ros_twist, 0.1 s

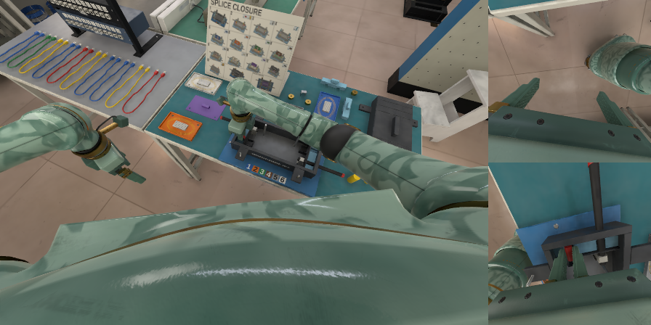R 463 -34 66, 1 0 -100, 87 -49 0, 12. L 331 326 145, 0 -1 -100, -76 -65 1, 110. Base. Camera 105 -6 614, 40 -4 -92, -10 -99 0

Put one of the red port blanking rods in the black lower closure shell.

right_twist: {linear: {x: 0.007, y: -0.001, z: -0.015}, angular: {x: 0.01, y: 0.00, z: -0.04}}
right_gripper: {position: 0.000}
left_twist: {linear: {x: 0.000, y: 0.000, z: 0.000}, angular: {x: 0.00, y: 0.00, z: 0.00}}
left_gripper: {position: 0.110}
cmd_vel: {linear: {x: 0.000, y: 0.000}, angular: {z: 0.00}}
